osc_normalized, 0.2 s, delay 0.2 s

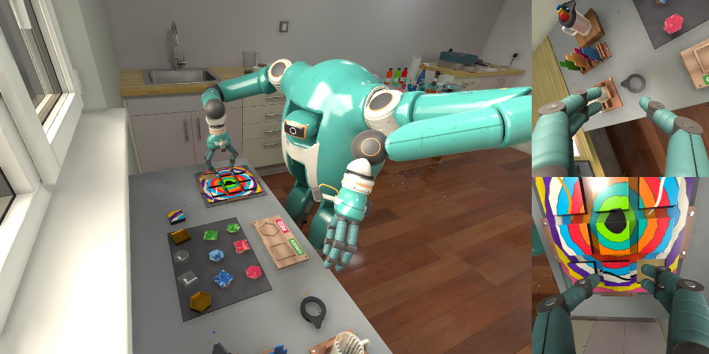R 336 -201 52, -8 1 -100, 98 -18 -8, 57, tips 0 -38 145, 12 37 147, -12 37 147. L 379 407 165, 42 19 -89, -56 -72 -42, 52, tips 0 35 145, 12 -34 146, -12 -34 146. Base. Camera 726 634 598, -49 -68 -54, -83 56 6

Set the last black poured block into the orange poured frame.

[0.164, 0.103, 0.013, 0.050, -0.314, 0.026, 0.06, 0.000, 0.000, 0.000, 0.000, 0.000, 0.000, 0.000, 0.000, 0.000, 0.000, 0.000, 0.000, 0.000, 0.000, 0.000, 0.18, 0.000, 0.000, 0.000, 0.000, 0.000, 0.000, 0.000, 0.000, 0.000, 0.000, 0.000, 0.000]
